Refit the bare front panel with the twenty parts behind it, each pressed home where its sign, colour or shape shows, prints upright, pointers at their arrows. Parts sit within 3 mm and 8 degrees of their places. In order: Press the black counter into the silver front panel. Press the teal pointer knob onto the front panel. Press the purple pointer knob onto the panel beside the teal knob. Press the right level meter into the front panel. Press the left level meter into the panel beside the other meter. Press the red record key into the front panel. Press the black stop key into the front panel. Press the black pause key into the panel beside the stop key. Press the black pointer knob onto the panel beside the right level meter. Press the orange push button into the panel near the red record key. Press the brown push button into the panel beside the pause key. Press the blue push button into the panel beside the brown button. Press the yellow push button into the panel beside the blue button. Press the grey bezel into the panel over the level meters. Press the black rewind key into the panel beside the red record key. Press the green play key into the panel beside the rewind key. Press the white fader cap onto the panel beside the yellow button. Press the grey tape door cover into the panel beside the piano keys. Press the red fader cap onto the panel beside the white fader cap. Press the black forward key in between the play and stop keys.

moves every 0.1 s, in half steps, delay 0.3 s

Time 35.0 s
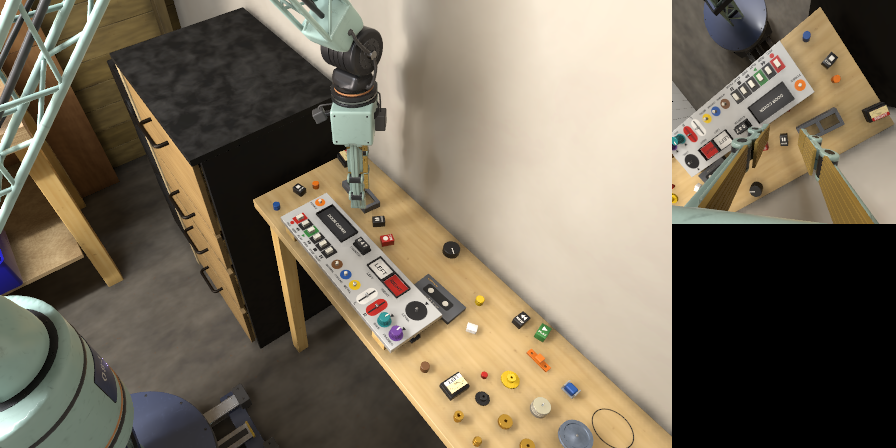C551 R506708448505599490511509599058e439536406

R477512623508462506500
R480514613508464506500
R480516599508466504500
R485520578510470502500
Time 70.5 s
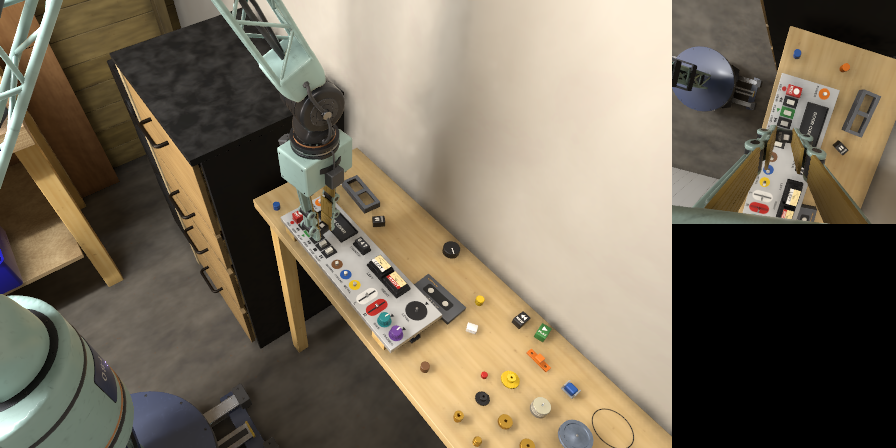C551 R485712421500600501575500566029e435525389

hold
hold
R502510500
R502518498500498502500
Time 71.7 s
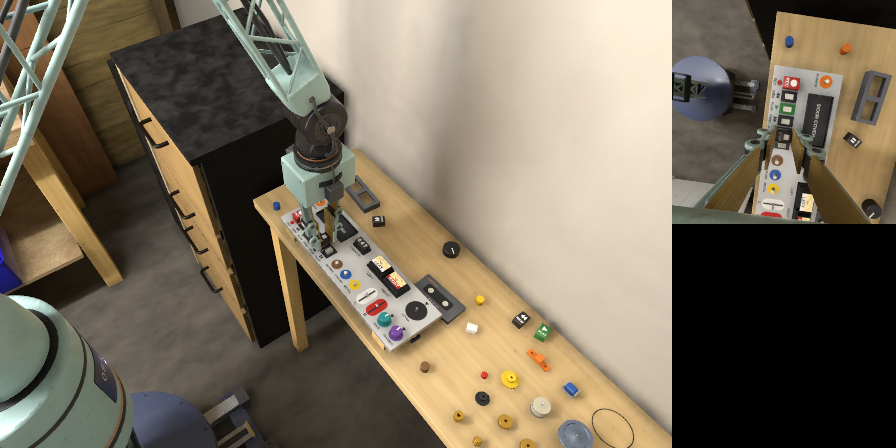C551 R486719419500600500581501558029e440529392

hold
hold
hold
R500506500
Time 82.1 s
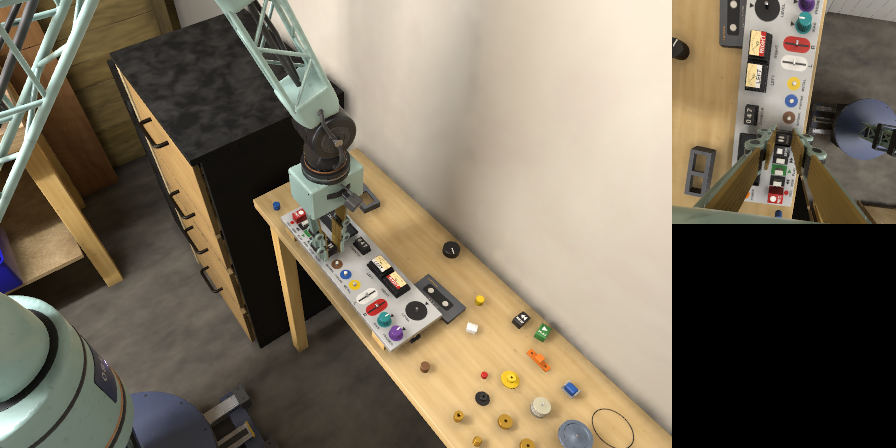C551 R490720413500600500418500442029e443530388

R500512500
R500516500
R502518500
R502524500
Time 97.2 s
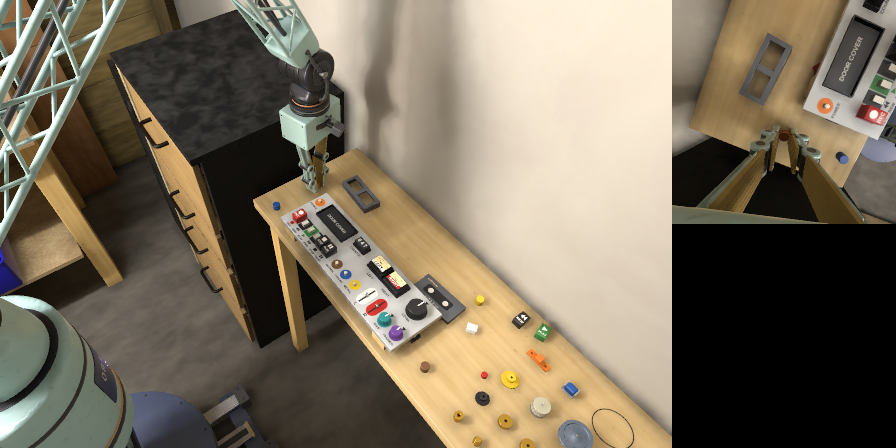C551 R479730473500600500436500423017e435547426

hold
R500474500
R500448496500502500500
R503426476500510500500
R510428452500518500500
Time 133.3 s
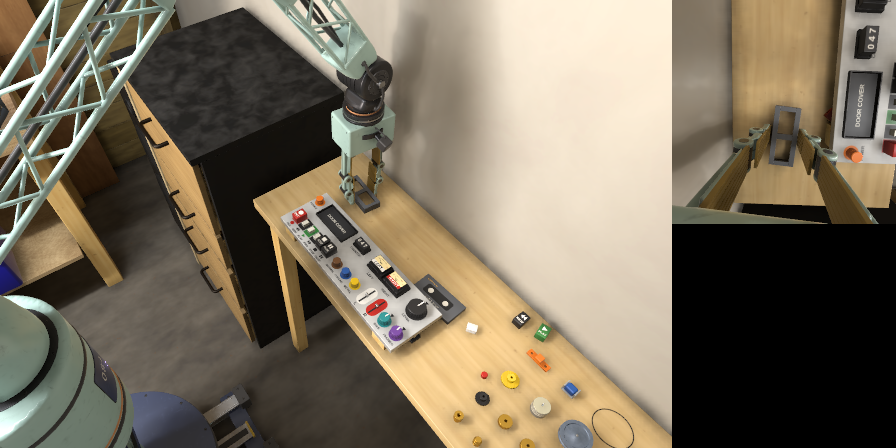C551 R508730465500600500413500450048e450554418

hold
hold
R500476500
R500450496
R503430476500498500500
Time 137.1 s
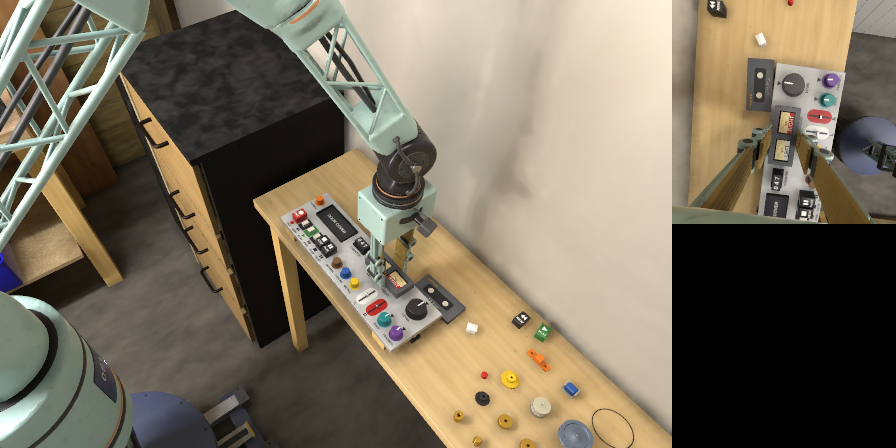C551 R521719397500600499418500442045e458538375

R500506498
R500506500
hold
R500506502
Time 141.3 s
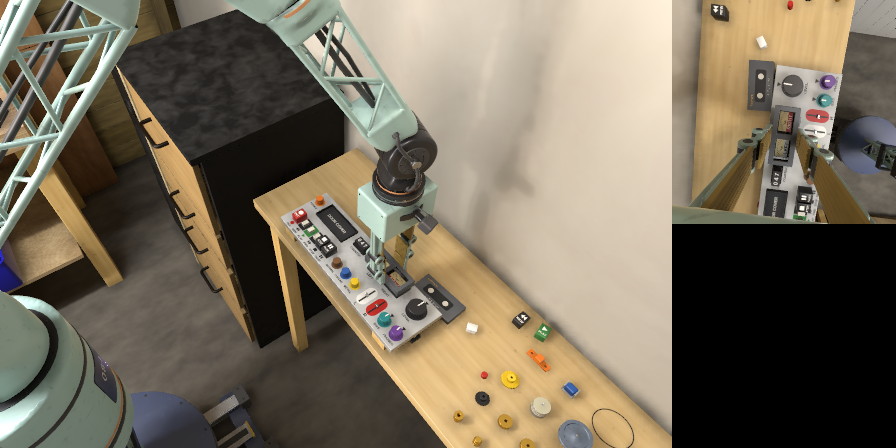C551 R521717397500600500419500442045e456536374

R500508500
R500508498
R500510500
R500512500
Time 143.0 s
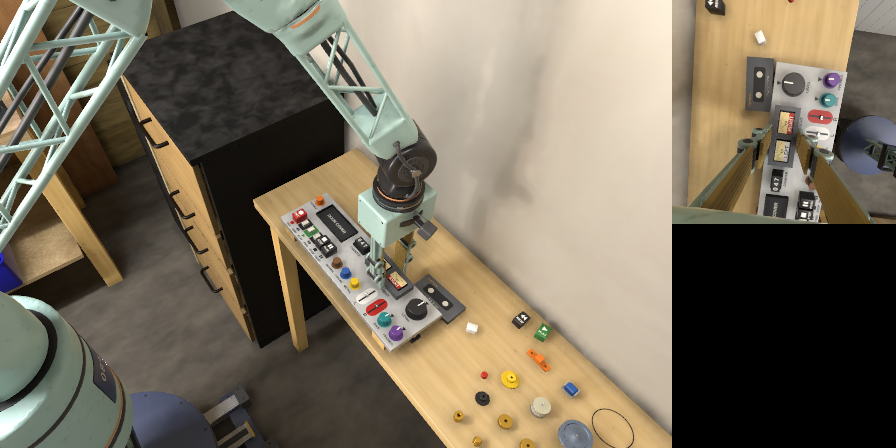C551 R521720397500600500419500442045e459539375

R500478500
R500466500
R500470500
R500482500
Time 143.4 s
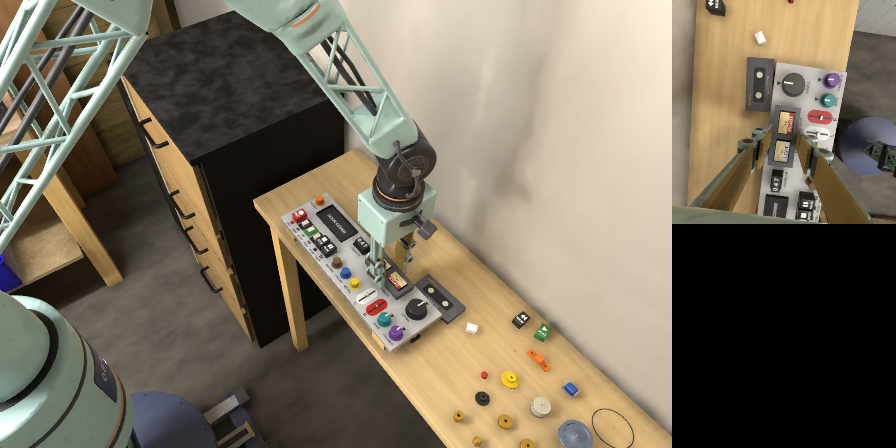C551 R521720397500600500419500442045e458538375

R500492500
hold
hold
hold
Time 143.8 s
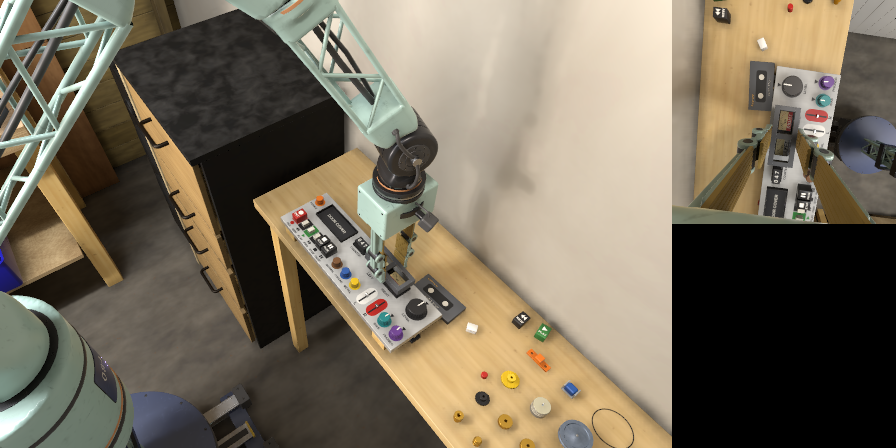C551 R521714397500600500419500442045e455535374

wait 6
R500512502
R498522502
R500524502
R500516500
R500512500
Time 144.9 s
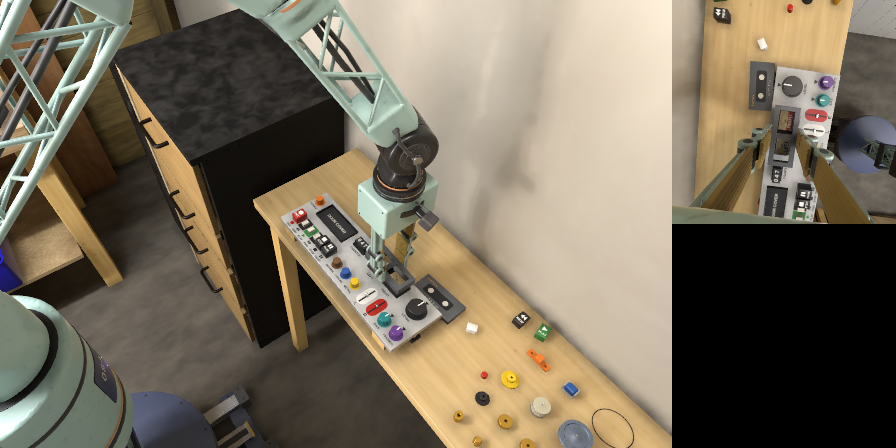C551 R521714397500600500419500442045e455535374

R498512500
R498510500
R500508502
R500508500
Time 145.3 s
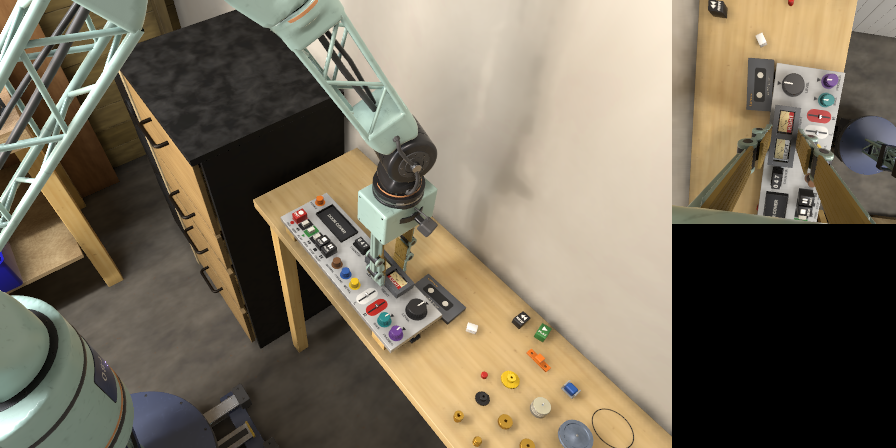C551 R521719397500600500419500442045e457537375

R500506500
hold
hold
R498510500
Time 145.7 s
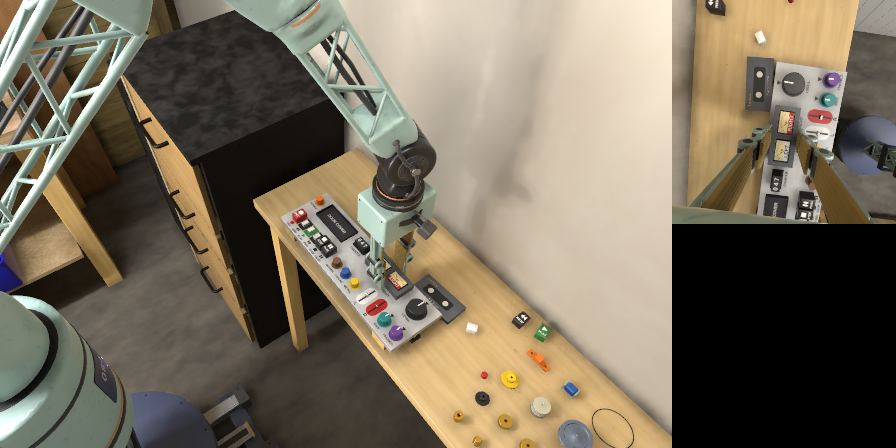C551 R521720397500600500419500442045e458538375

R498516502
R498520500
R498526500
R498530500
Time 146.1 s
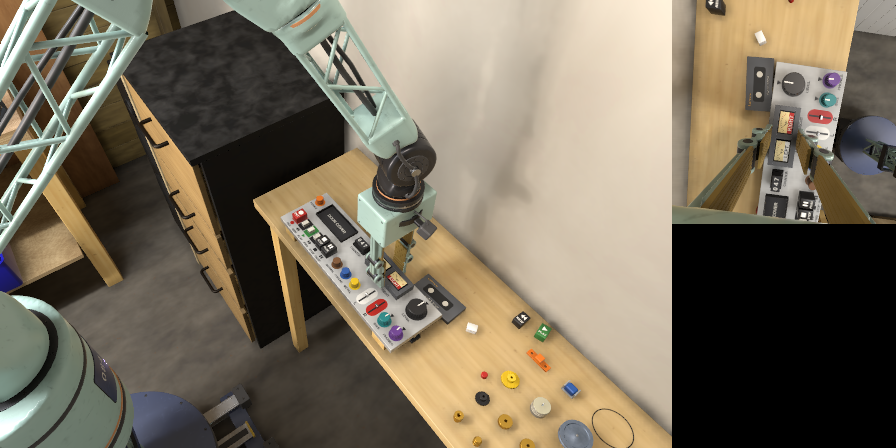C551 R521720397500600500419500442045e458538375

R498534502
R498536502
hold
hold
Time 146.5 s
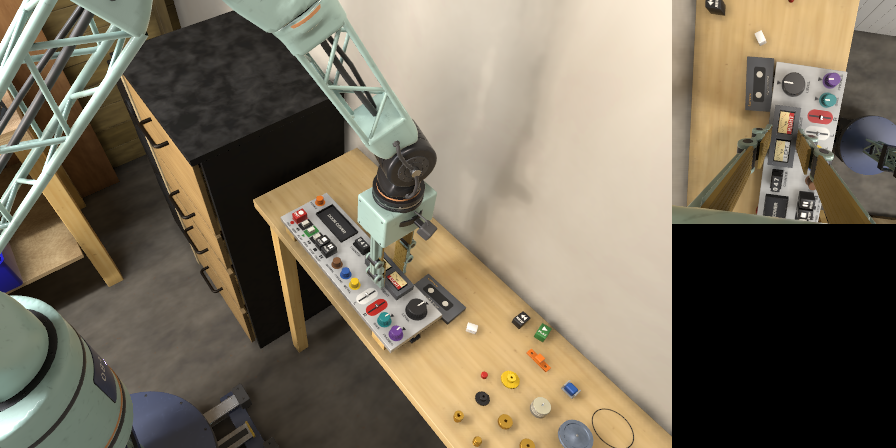C551 R521720397500600500419500442045e459538375

R498516500
R498496500
R498478500
R500466502
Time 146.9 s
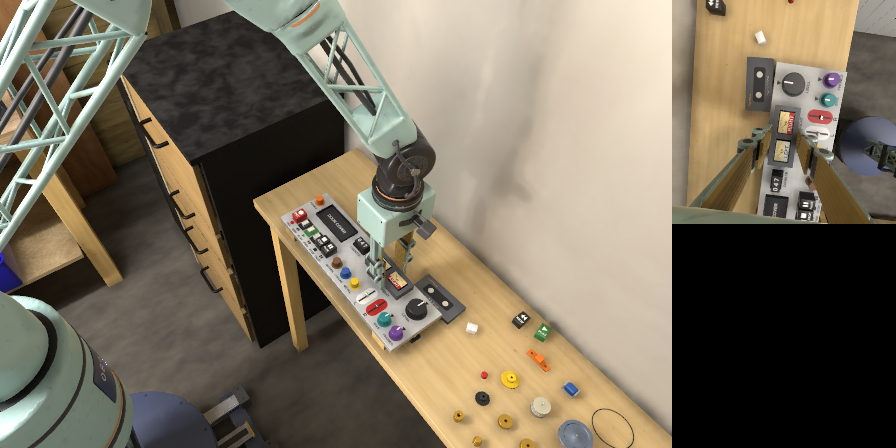C551 R521720397500600500419500442045e458538375

R500470502
R500482500
R502492500
R502496500500500502500
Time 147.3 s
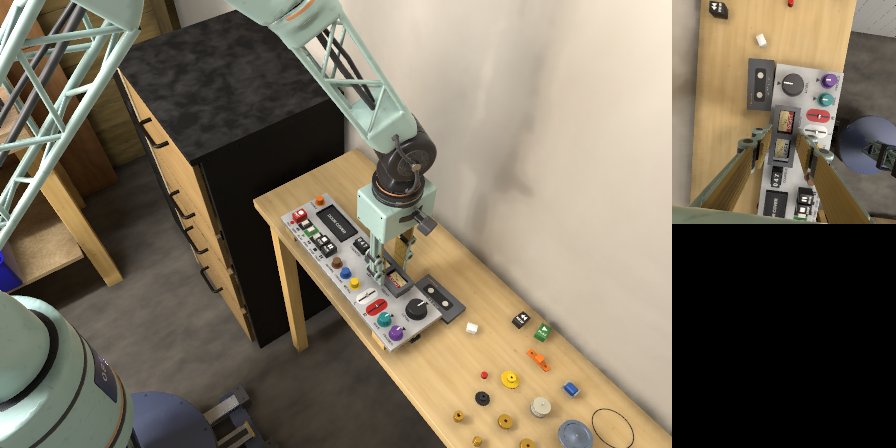C551 R521716397500600500419500442045e456536374

hold
hold
hold
hold
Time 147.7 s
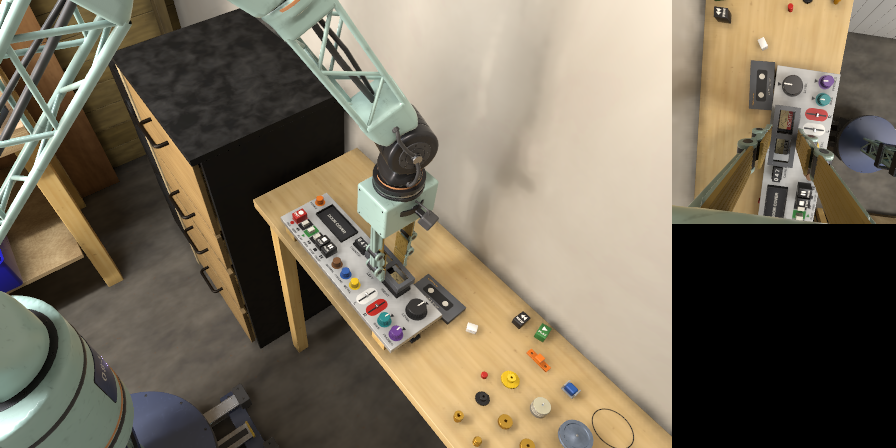C551 R521714397500600500419500442045e455535374

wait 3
R498512502
R496522502500500498500
R498524502
R498518500
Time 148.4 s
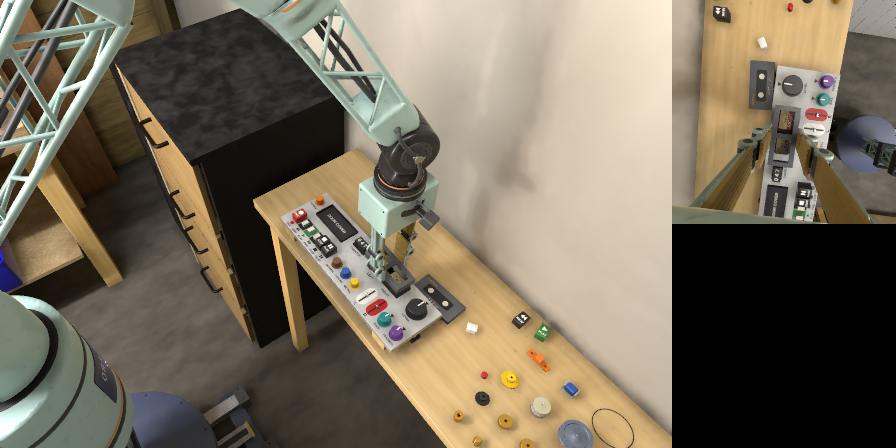C551 R521714397499600500419499442045e455535374

R500514500
R500512500
R500510500
R500514500
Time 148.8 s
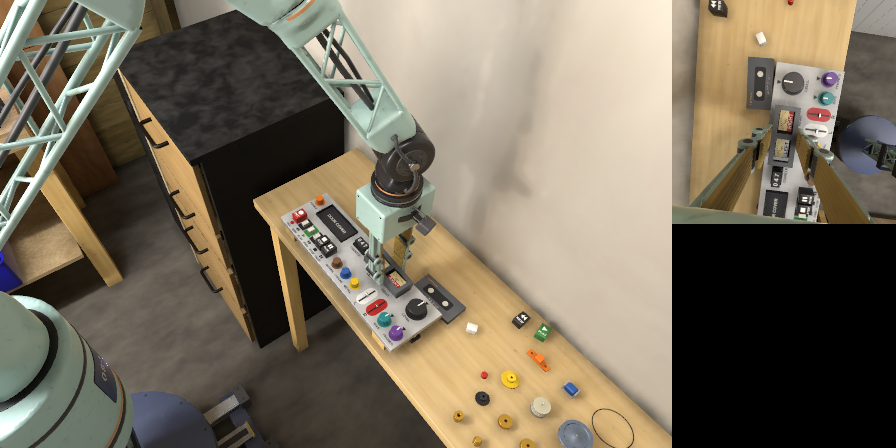C551 R521718397500600500419500442045e457537375

R500516500
hold
hold
R500514500506498504500
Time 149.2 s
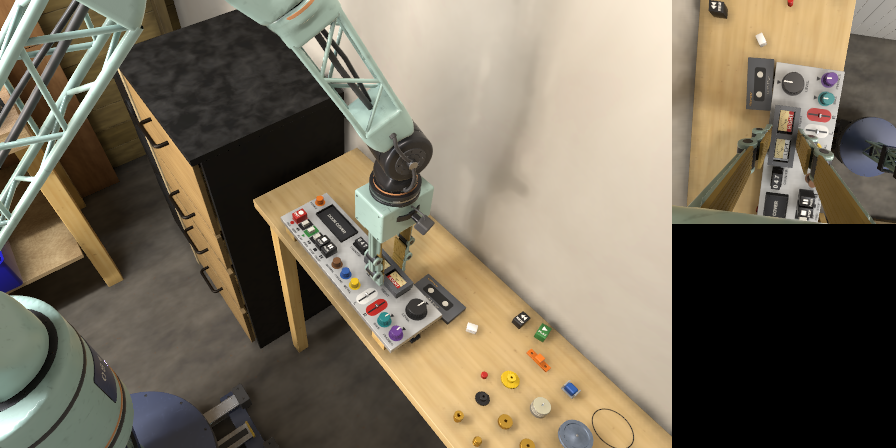C551 R521719397501600498418500442045e457537376

hold
hold
R500504500
R500494500
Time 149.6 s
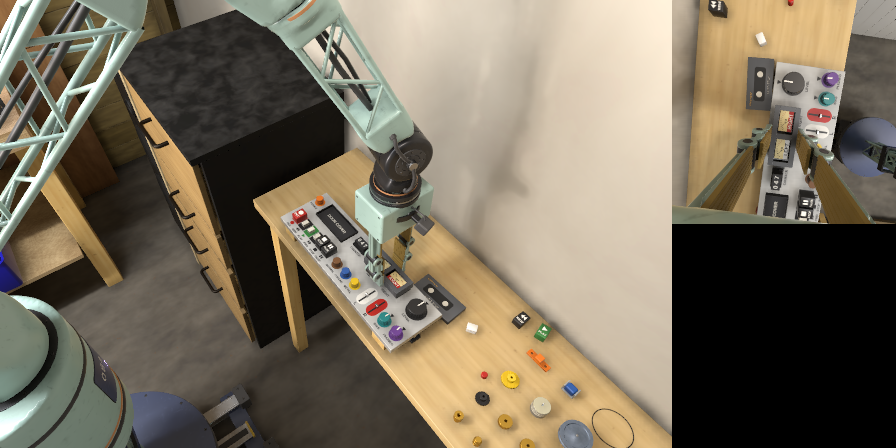C551 R521719397501600499419500442045e457537376

R500482498
R500472498
R498476500
R500484500
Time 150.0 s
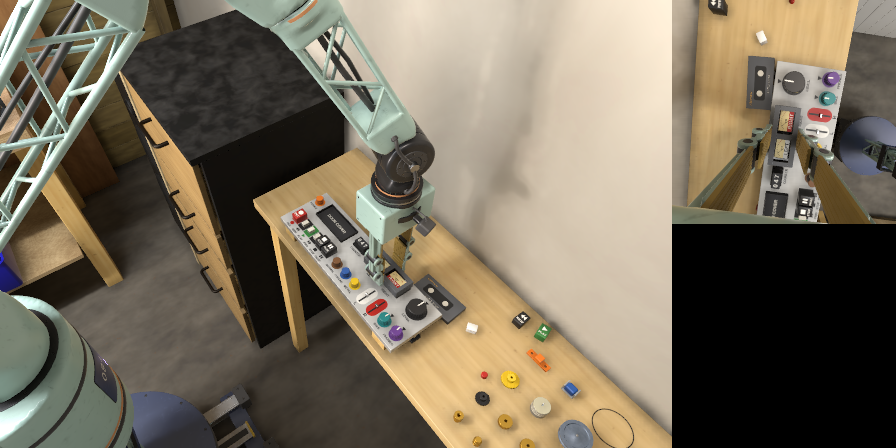C551 R521718397500600500419500441045e457537376

R500492500
hold
hold
hold
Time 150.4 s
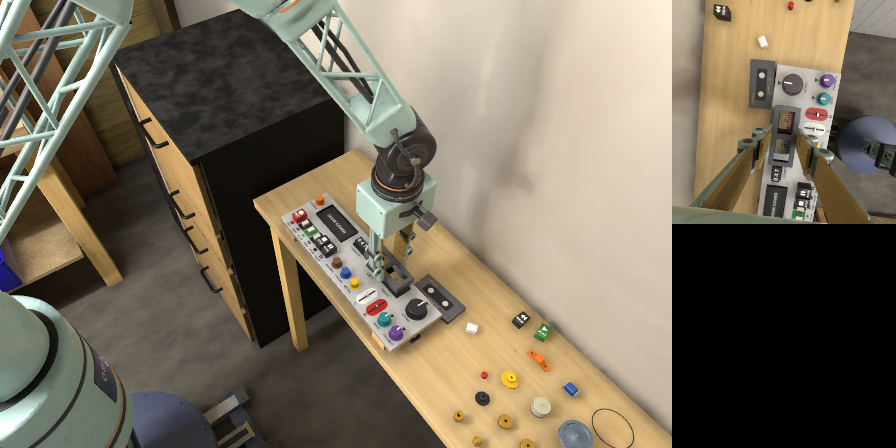C551 R521714397500600500419500441045e455535374

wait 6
R502512500
R504522500
R504524500
R502516500
R500512500
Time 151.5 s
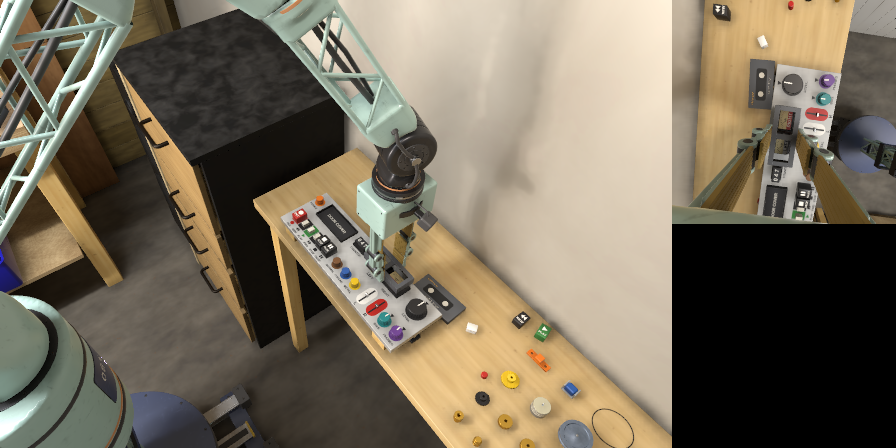C551 R521715397500600500419500442045e455535374

R500512500
R500508500
R500510500
R498512500
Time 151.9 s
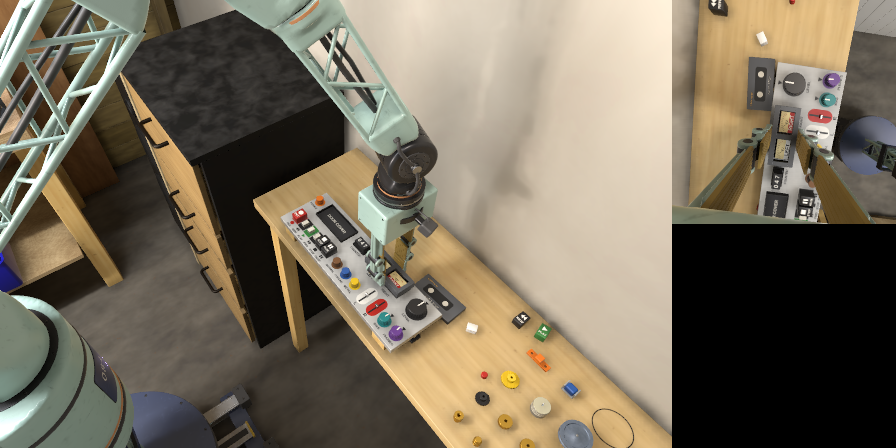C551 R521719397500600500419500442045e457538375

R500512500502500500500
R500512500
hold
hold
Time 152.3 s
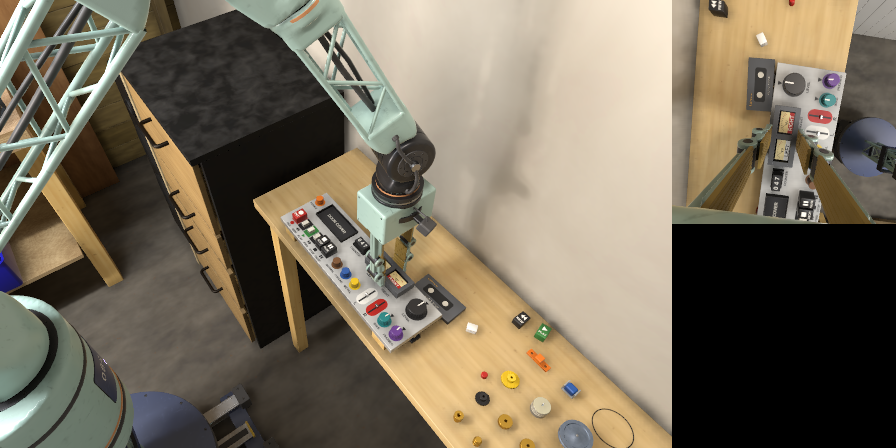C551 R521719397501600498419500442045e457538376

R498516500
R498522500
R500526500
R500530500
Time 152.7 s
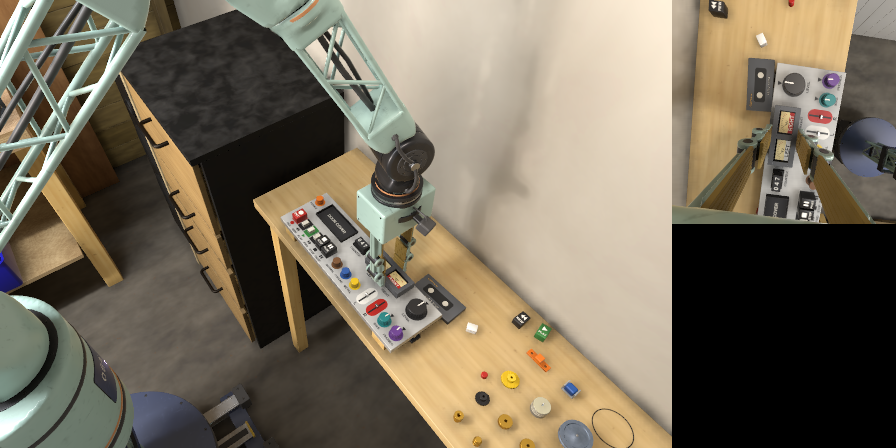C551 R521719397501600498419500442045e457538376

R500536500
R498538500
R500540500
R500538500
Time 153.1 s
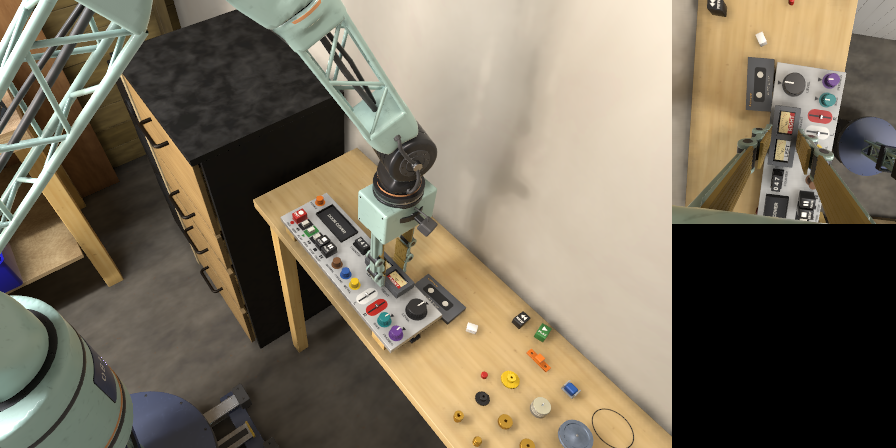C551 R521720397500600498419499442045e458539376

hold
hold
R500538500
R500540500
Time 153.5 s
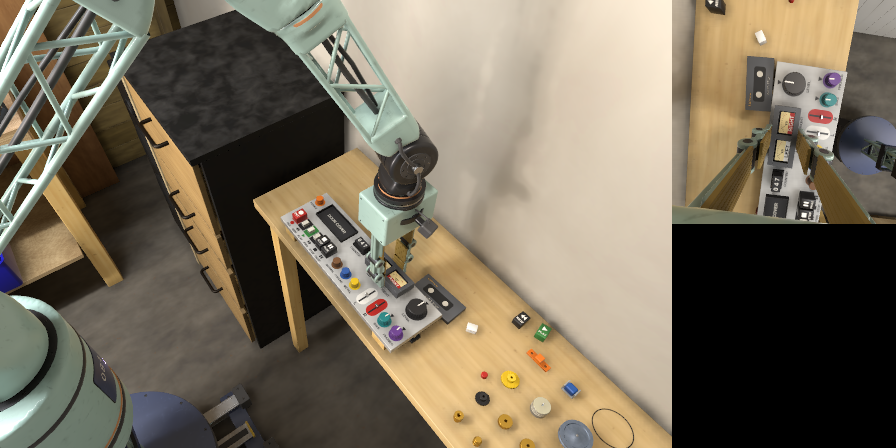C551 R521720397499600499419499442045e459539376

R500542500
R498542500
hold
hold
R498520500
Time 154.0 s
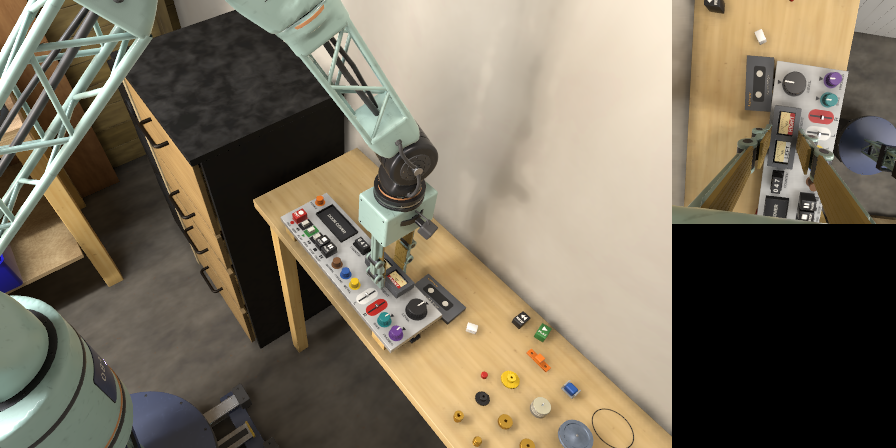C551 R521721397499600499419499442045e459540376

R498504500500500500510
R498502500500500500508
hold
R500500500
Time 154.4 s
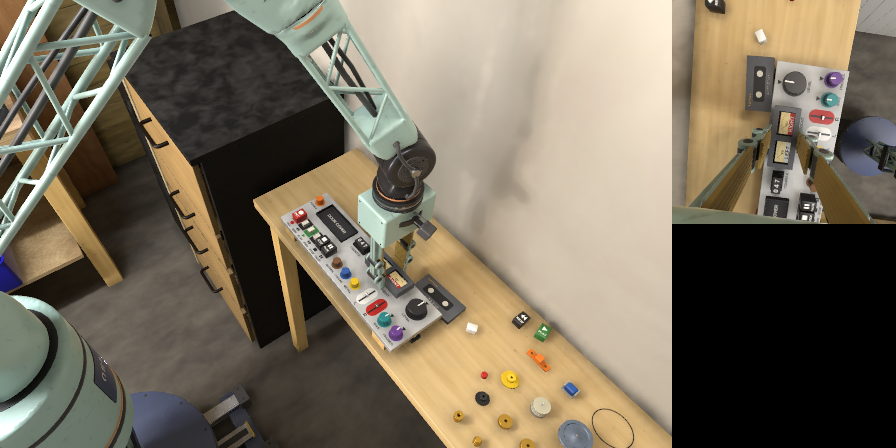C551 R521721397500600500419500442045e459539376

R500496500
R500476500
R500456500
R500464498
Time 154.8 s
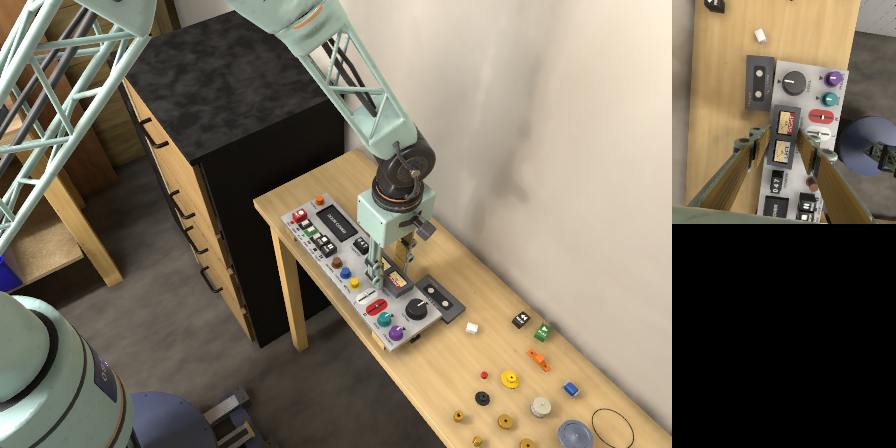C551 R521721397500600500419500442053e459539376

R500488498
hold
R500500500500500502460
R500500500500500500460
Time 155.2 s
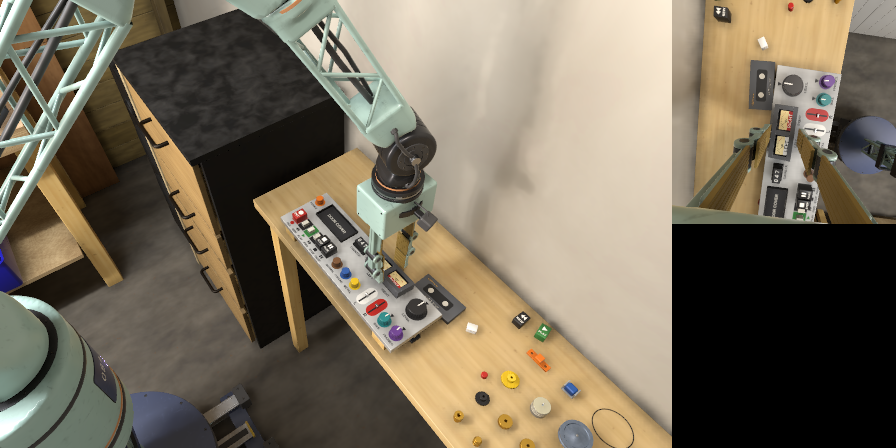C551 R521715397501600500419500442053e455535374

R502502500500500500460
R500500500500500500460
hold
hold
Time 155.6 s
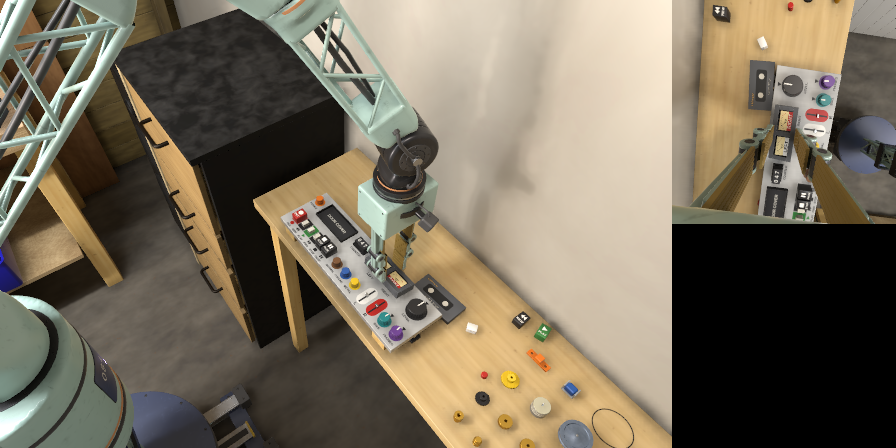C551 R521715397500600500419500442035e455535374

hold
hold
R500502500
R500508500
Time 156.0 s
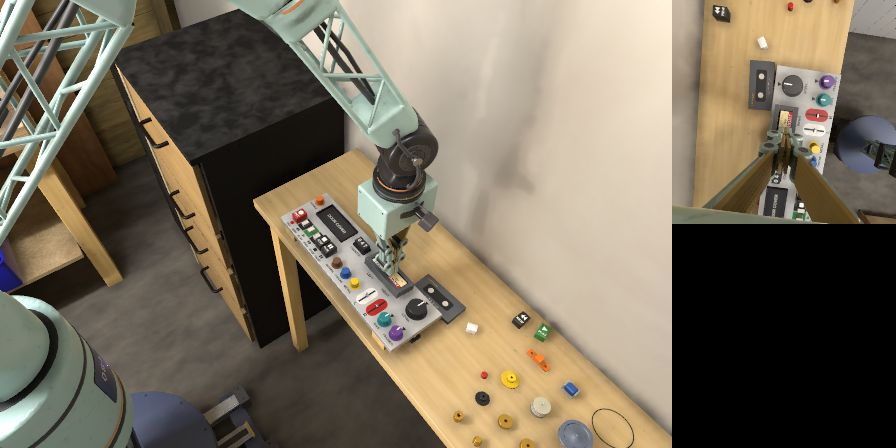C551 R521715397500600500419500442000e455535374

R500516500
R500520500
R500502500500500500505
R500504500
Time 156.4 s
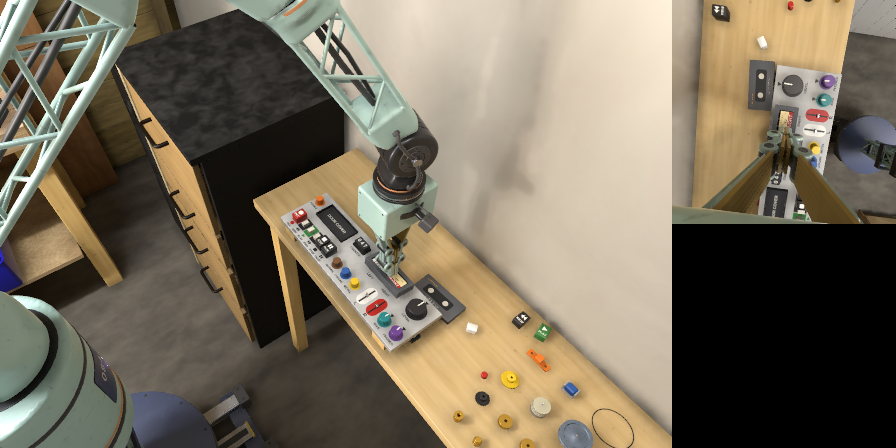C551 R521716397500600500419500442000e455536374

hold
hold
hold
hold
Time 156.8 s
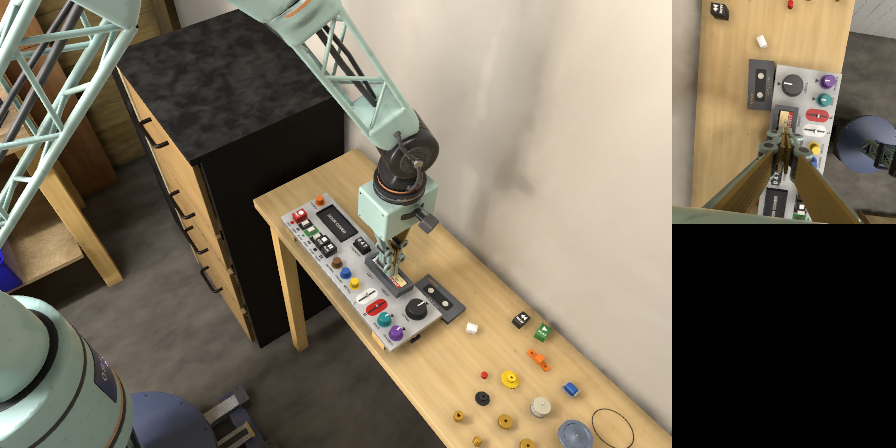C551 R521716397499600500419499442000e456536374

hold
hold
hold
R500492500
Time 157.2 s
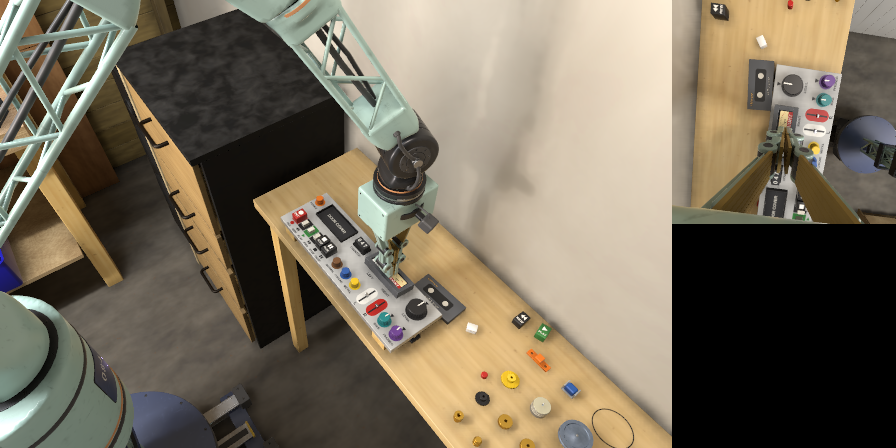C551 R521716397499600500419499442000e456536374

R502486500502502498540
R500486500502502498540
R500494500500500500540
R500500500500500500540
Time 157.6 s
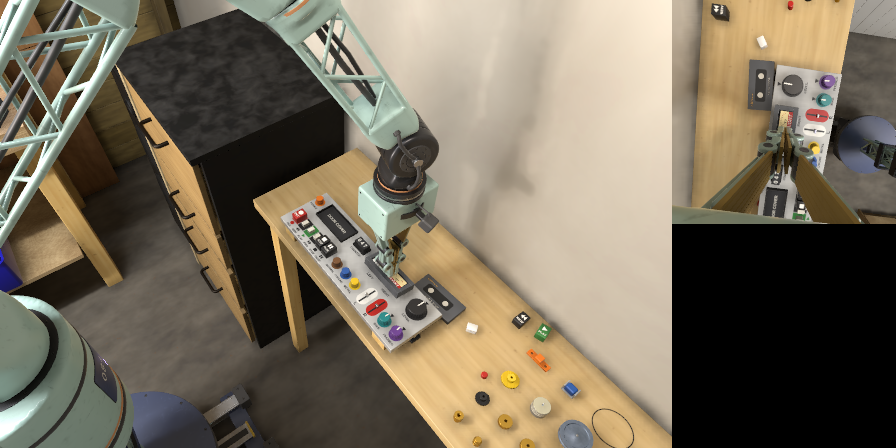C551 R521715397500600500419500442000e456536374

R500502500500500500535
hold
hold
hold
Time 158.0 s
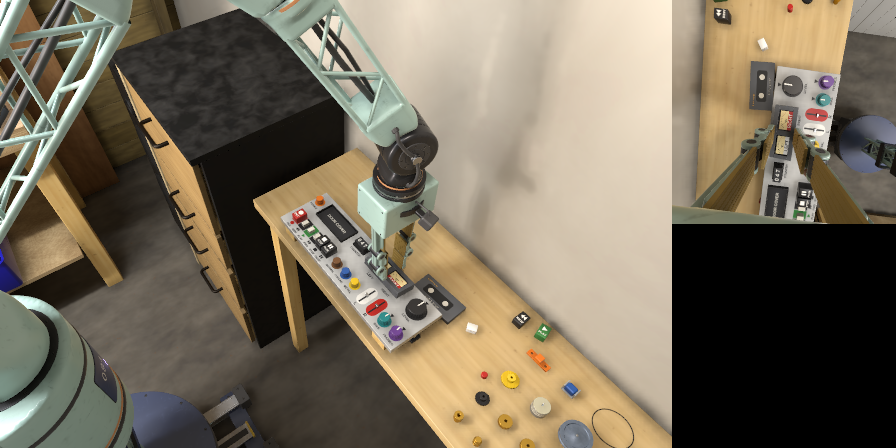C551 R521714397500600500418501442045e454534374

R500502500
R500510500
R500520500
R500524500
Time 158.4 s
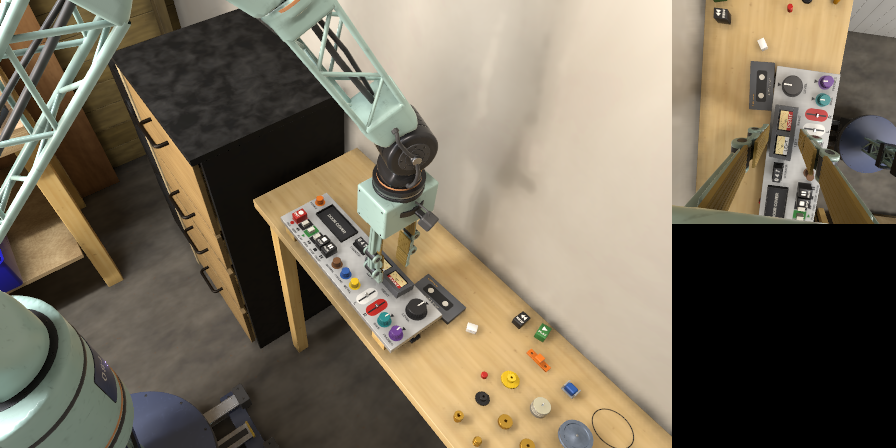C551 R521714397500600500418501442058e454534374

R500520500
R500512500
R500508500
hold
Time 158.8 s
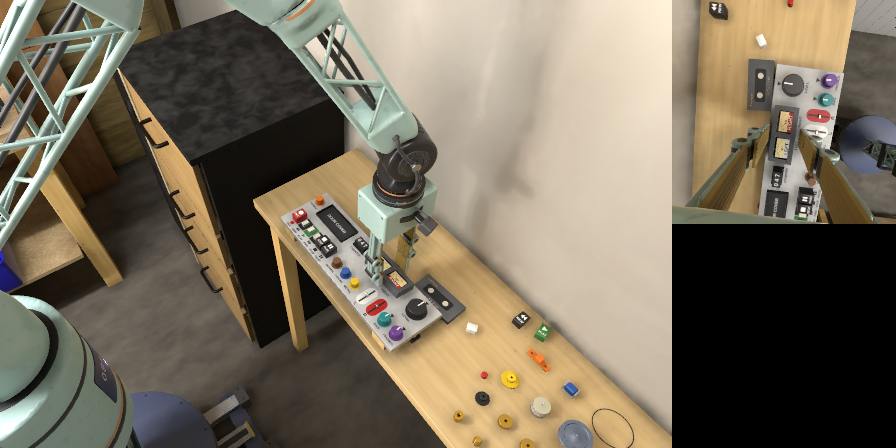C551 R521718397500600500418500442058e456536374

hold
R500500500500500500478
hold
hold
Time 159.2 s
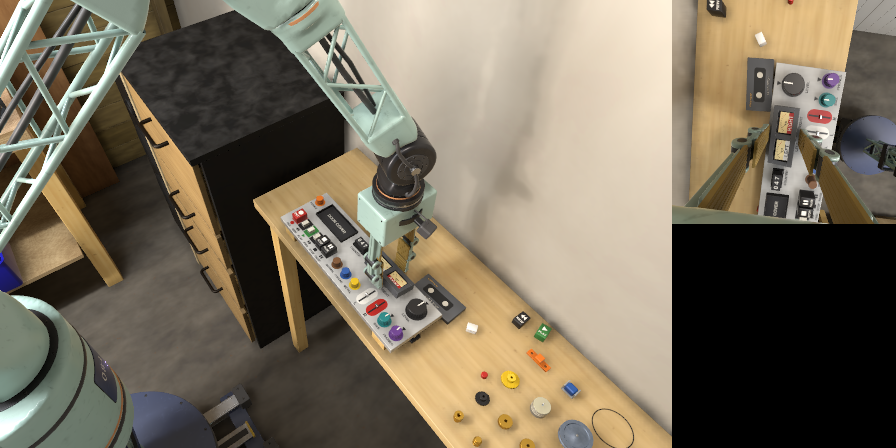C551 R521719397500600500418500442058e458538375

hold
hold
hold
hold
